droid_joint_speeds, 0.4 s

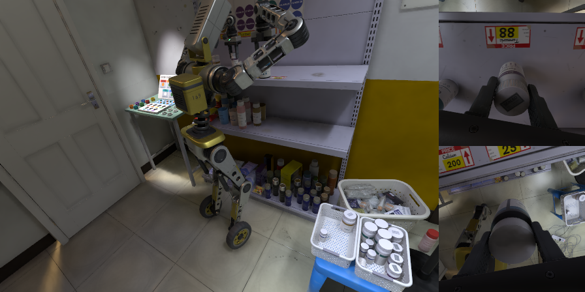R joints 128 39 -87 105 127 -107 54, 337 -137 1231, 0 0 -100, 32 -95 0, 57. L joints 123 45 -95 92 -65 107 -124, 430 219 1195, 0 -1 -100, -11 99 -1, 43. Torso joints 437. Base. Camera -506 -944 1448, 43 73 -53, 80 -59 -15

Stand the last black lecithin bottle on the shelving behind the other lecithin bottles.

[0.00, 0.00, 0.00, 0.00, 0.00, 0.00, 0.00, 0.57, -0.22, 0.05, 0.01, -0.22, -0.25, -0.04, -1.27, 0.70, 0.002, 0.000, 0.000, 0.000]
